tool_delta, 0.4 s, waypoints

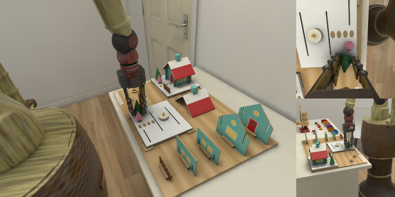R -90 425 550, 0 100 0, -92 0 -39, 32. Camera 475, -6 57 82, 99 11 0

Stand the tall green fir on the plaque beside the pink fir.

R500500501500500500510
